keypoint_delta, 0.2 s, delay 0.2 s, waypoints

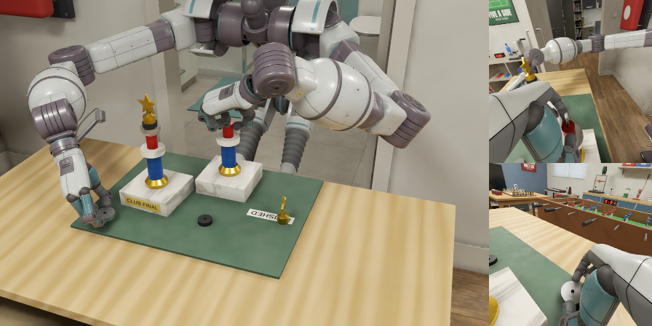R -329 699 959, 41 91 0, 2 -1 -100, 23, tips 24 28 133, 25 88 135, 9 55 93. L -49 555 1104, 4 91 41, 99 0 -12, 12, tips 25 -35 133, 27 -78 136, 9 -56 78. Camera 1558, -1 51 86, 100 1 0

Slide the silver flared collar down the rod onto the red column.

R503502500497501504496502495t500496503i500499500m500500500 L499500500506499500497500501t500502500i500499500m500500500
